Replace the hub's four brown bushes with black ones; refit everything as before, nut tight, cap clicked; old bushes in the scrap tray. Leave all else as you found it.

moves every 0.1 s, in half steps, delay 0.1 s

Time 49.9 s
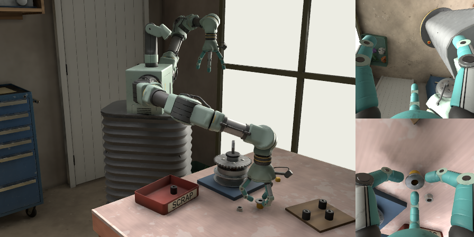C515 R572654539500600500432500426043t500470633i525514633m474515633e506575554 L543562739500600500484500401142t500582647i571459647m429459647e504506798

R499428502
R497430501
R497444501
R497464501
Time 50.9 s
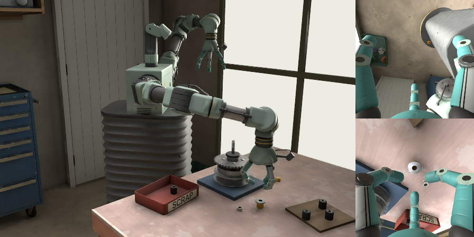C515 R572640539500600500432500426043t500470633i525515633m474515633e504567553 L543562739500600500484500401142t500582647i571459647m429459647e504506798

Rt500460515i531518515m469518515
Rt500458509i535520509m465520509
Rt500470501i528516501m472516501
Rt500485498
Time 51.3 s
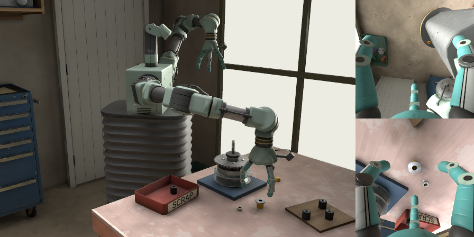C515 R572640539500600500432500426113t500433649i555532649m445531649e504567553 L543562739500600500484500401142t500582647i571459647m429459647e504506798

hold
Rm498502499
R498494505t500505500i497498500m503499500
R494476513500502500500t500515500i490494500m510495500
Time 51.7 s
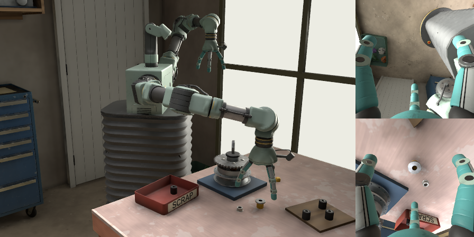C515 R572640539500600500432500426142t500418647i570541647m430540647e504567554 L543562739500600500484500401142t500582647i571459647m429459647e504506798

R489456524t500512500i490494500m510494500
R480436544500504500500t500509499i491495499m509495499
R470428566500506500500t500505499i491495499m508495499
R465426583500506500500t500504500i490495500m509495500
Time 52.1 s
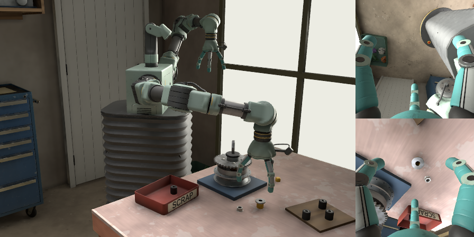C515 R570634543500600500432500427121t500432647i560534647m440535647e501563552 L543562739500600500484500401142t500582647i571459647m429459647e504506798

R460428592500506500500t500505500i489494500m510494500
R460430594500506500500t500506500i489494500m510494500
R459430595500508500500t500508500i490494500m510494500
R460430594500508500500t500508500i490494500m510494500
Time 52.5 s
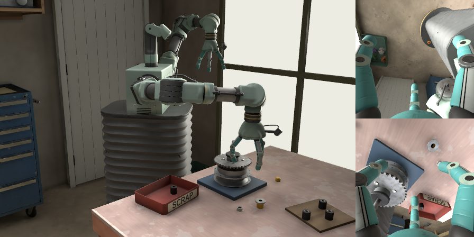C515 R564621558501600500429500430099t500438647i547528647m452528647e494557550 L543562739500600500484500401142t500582647i571459647m429459647e504506798

R461432595502506501500t500508500i491495500m510494500
R462438593502506501500t500508500i496497500m504497500
R464450589502506501500t500508500i497498500m504497500
R470476572t500511500i498499500
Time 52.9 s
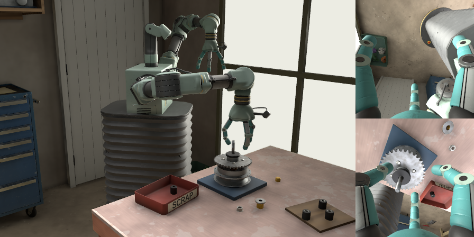C515 R557610574501600500426500433076t500448647i537522647m462522647e491553550 L543562739500600500484500401142t500582647i571459647m429459647e504506798

R478502549t500502500i494497499m506497499
R486510526501502503500t500502500i499499500m501500500
Rt500503500i497498500m503498500
R498500504t500510498i492495498m509495498
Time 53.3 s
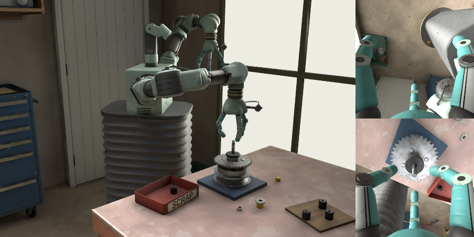C515 R553608585500600500424500435066t500455647i534520646m466520646e491552551 L543562739500600500484500401142t500582647i571459647m429459647e504506798

Rt500502500i499500500m501499500
Rt500499500i503502500m497502500
R497500501t500497501
R497520501
